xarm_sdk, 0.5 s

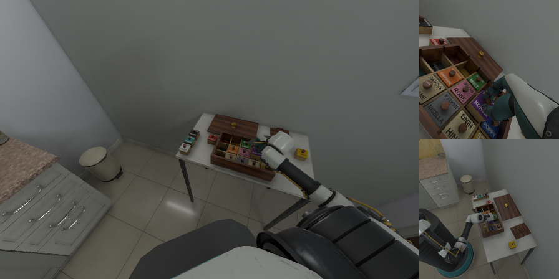R 415 -436 111, 8 -1 -100, 92 -38 7, 9, tips 15 34 124, 23 57 126, 7 59 125, -10 43 56, -22 42 51. Base. Camera 65 -33 699, 64 -23 -74, -35 -94 0
arm.set_servo_cartesian([415.2, -436.2, 111.1, 175.7, -1.4, 67.8])
arm.set_gripper_position(82)
arm.move_thumb(15.0, 33.7, 123.8)
arm.move_index(23.5, 57.0, 125.6)
arm.move_middle(6.7, 58.9, 124.8)
arm.move_ring(-9.9, 43.4, 55.5)
arm.move_little(-22.1, 42.1, 50.9)
base.move(0.0, 0.0, 0.0)

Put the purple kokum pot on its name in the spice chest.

arm.set_servo_cartesian([415.7, -436.9, 98.2, 176.0, -1.6, 67.8])
arm.set_gripper_position(0)
arm.move_thumb(16.2, 43.8, 120.5)
arm.move_index(22.4, 51.7, 123.1)
arm.move_middle(6.3, 53.2, 122.2)
arm.move_ring(-10.1, 42.8, 55.7)
arm.move_little(-21.6, 41.8, 50.9)
base.move(-0.1, 0.0, 0.0)
